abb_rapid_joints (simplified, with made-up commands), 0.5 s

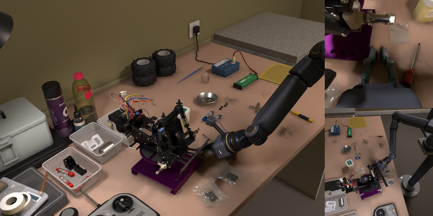R joints 43 91 47 116 -2 -49 109, 588 80 19, 75 26 -61, 33 -94 0, 17. Camera 53 673 738, 64 -54 -55, -67 -74 -7
MoveAbsJ [42.9,90.9,47.2,116.5,-2.1,-48.8,109.3], v10, fine, tool0;
g_MoveTo 17.3;

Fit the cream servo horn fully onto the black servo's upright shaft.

MoveAbsJ [42.7,91.1,47.1,116.1,-2.0,-48.7,109.3], v10, fine, tool0;
g_MoveTo 0.4;
